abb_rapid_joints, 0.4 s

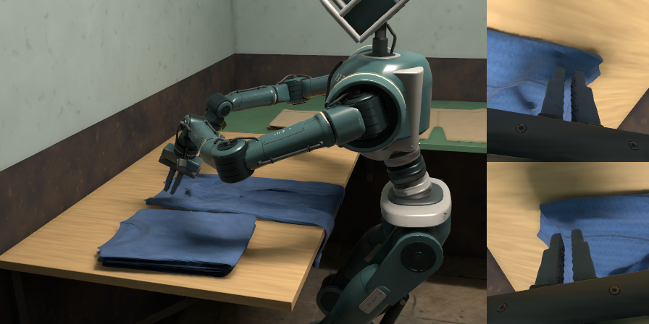R joints 70 33 -77 87 56 -72 -38, 595 -144 859, 43 7 -90, -90 -2 -43, 10. L joints 71 21 -78 82 52 -76 -29, 593 67 857, 42 -5 -90, 91 3 42, 9. Torso joints 359. Base. Camera -25 1576 1489, 24 -91 -33, -97 -25 -3
T_ROB_R: MoveAbsJ [70.3,33.4,-77.2,87.2,55.8,-72.0,-37.7], vmax, fine, tool0;
T_ROB_R: g_MoveTo 10.3;
T_ROB_L: MoveAbsJ [71.0,21.2,-78.2,81.6,51.9,-76.3,-28.7], vmax, fine, tool0;
T_ROB_L: g_MoveTo 9.3;
Set_torso [359.4];
Set_base [0.0,0.0,0.0];

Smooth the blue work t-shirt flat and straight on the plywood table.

T_ROB_R: MoveAbsJ [67.9,32.9,-78.0,85.4,53.1,-68.5,-37.7], vmax, fine, tool0;
T_ROB_L: MoveAbsJ [69.0,19.3,-79.6,78.6,49.0,-73.5,-28.3], vmax, fine, tool0;
T_ROB_L: g_MoveTo 9.7;
